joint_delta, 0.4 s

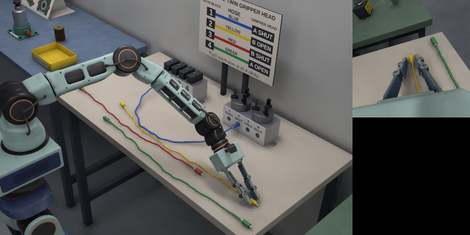R joints 9 78 -38 69 -32 25 -75, 548 -514 23, -1 -78 -63, -100 1 1, 26. Torso joints 440. Base. Camera -407 -1231 1156, 54 62 -57, 75 -66 0

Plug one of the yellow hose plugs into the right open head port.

R501502499500500496502474 B500500500
